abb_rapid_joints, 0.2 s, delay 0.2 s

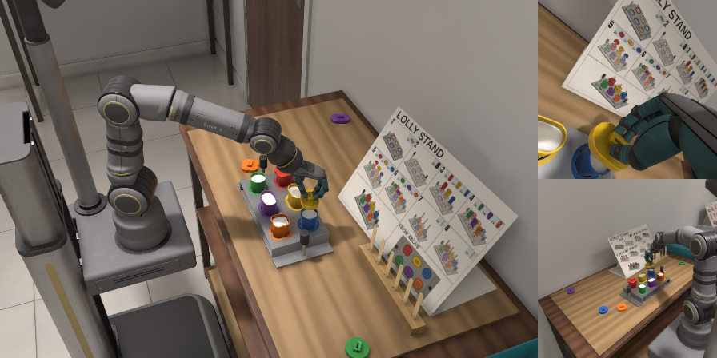R joints 24 -2 -2 111 7 34 -11, 461 -172 151, 1 -1 -100, 94 -34 1, 9, tips 12 27 104, 21 48 105, 6 49 105. Torso joints 423. Base. Camera 49 -1014 1046, 25 70 -67, 94 -34 0
MoveAbsJ [24.1,-1.9,-2.2,110.9,6.6,33.8,-10.8], vmax, fine, tool0;
g_MoveTo 9.0;
Set_thumb [12.5,27.3,103.8];
Set_index [20.7,48.4,105.3];
Set_middle [5.7,49.4,104.9];
Set_torso [422.7];
Set_base [0.0,0.0,0.0];

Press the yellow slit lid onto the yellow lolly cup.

MoveAbsJ [19.1,-5.7,-1.8,116.3,20.2,35.5,-33.0], vmax, fine, tool0;
g_MoveTo 0.0;
Set_thumb [14.8,41.9,98.6];
Set_index [19.0,41.0,103.0];
Set_middle [5.0,42.3,101.9];
Set_base [0.0,-0.2,0.0];
